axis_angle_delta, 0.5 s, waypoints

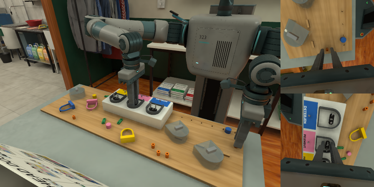R 504 -203 929, 0 0 -100, 99 12 0, 22. L 450 210 894, 0 0 -100, -99 -12 0, 25. Camera 971 186 1327, -69 -52 -50, -59 81 -3

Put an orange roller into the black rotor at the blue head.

right position: 0.5 -0.6 3.8; rotation: -0.99 0.13 -0.01 0.1; gripper: 2.2
left position: 0.0 0.0 -1.2; rotation: -0.91 -0.42 -0.04 0.1; gripper: 0.5
